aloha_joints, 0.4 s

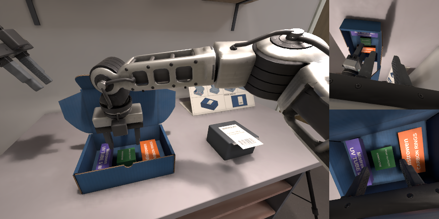R joints 114 3 -102 82 -76 79 -110, 458 62 86, 21 3 -98, 12 -99 0, 64. L joints 124 45 -101 62 -52 96 -65, 520 261 256, 13 -44 -89, 99 4 13, 35. Torso joints 284. Base. Camera 131 -13 348, 89 -12 -44, -14 -99 0
[2.171, 0.778, -1.759, 1.079, -0.907, 1.683, -1.142, 0.32, 1.994, 0.047, -1.788, 1.435, -1.325, 1.373, -1.918, 0.58, 0.284, 0.000, 0.000, 0.000]

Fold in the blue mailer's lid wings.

[2.146, 0.649, -1.847, 1.139, -0.972, 1.681, -0.932, 0.32, 2.105, 0.188, -1.722, 1.391, -1.149, 1.538, -1.723, 0.58, 0.283, 0.000, 0.000, 0.000]
